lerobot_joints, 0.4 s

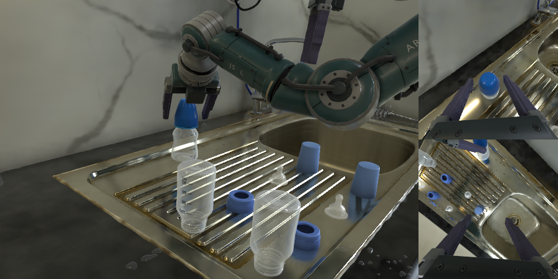R joints 94 4 -77 80 -88 97 41, 342 38 226, 2 12 -99, 58 -81 -9, 80. L joints 34 23 -1 76 49 -77 140, 504 228 100, 55 -41 -73, -60 -80 0, 71. Torso joints 588. Camera 2 744 297, 61 -72 -33, -75 -66 6
{"right_j1.pos": 93.8, "right_j2.pos": 4.2, "right_j3.pos": -76.7, "right_j4.pos": 79.6, "right_j5.pos": -88.2, "right_j6.pos": 97.0, "right_j7.pos": 40.6, "right_grip.pos": 100, "left_j1.pos": 34.4, "left_j2.pos": 23.5, "left_j3.pos": -1.1, "left_j4.pos": 75.8, "left_j5.pos": 49.4, "left_j6.pos": -77.5, "left_j7.pos": 140.2, "left_grip.pos": 88, "t1.pos": 588.1}

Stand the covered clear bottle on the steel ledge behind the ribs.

{"right_j1.pos": 93.8, "right_j2.pos": 4.2, "right_j3.pos": -76.7, "right_j4.pos": 79.6, "right_j5.pos": -88.2, "right_j6.pos": 97.0, "right_j7.pos": 40.6, "right_grip.pos": 100, "left_j1.pos": 32.2, "left_j2.pos": 27.3, "left_j3.pos": 2.2, "left_j4.pos": 85.5, "left_j5.pos": 52.1, "left_j6.pos": -84.6, "left_j7.pos": 144.3, "left_grip.pos": 100, "t1.pos": 588.1}
